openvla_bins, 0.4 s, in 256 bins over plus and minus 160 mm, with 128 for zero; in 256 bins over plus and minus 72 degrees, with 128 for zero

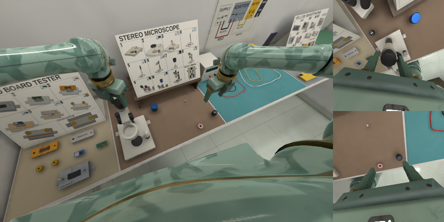R 231 -70 545, 0 52 85, 91 -35 21, 77. L -201 -36 465, -1 51 86, 96 25 -14, 51. Base. Camera 605, 0 -52 -85

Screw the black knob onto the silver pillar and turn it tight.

128 128 128 128 128 128 178 128 128 128 129 83 52 118 128 128 128
